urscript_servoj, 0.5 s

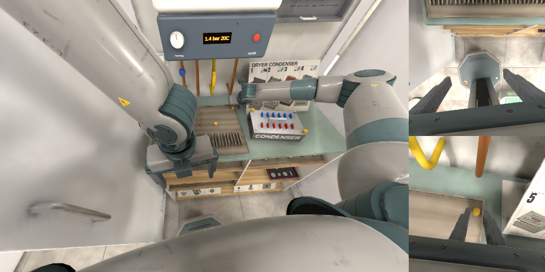R joints 84 51 -108 100 -138 56 -101, 742 -351 60, 60 -9 -79, -14 -99 1, 32. L joints 147 -5 -122 142 -60 29 -69, 280 -3 233, 0 0 -100, 0 -100 0, 128. Torso joints 756. Camera 128 -19 633, 59 -13 -80, -22 -97 0
servoj([1.4714, 0.8853, -1.8787, 1.7531, -2.4149, 0.9701, -1.7625]) # right
rq_move(192) # right
servoj([2.5709, -0.0858, -2.1261, 2.4790, -1.0515, 0.5090, -1.1971]) # left
rq_move(0) # left
set_torso([0.756])

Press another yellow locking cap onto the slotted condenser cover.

servoj([1.4429, 0.8740, -1.8753, 1.7157, -2.4416, 0.9340, -1.7526]) # right
servoj([2.5694, -0.0848, -2.1266, 2.4784, -1.0514, 0.5098, -1.1986]) # left
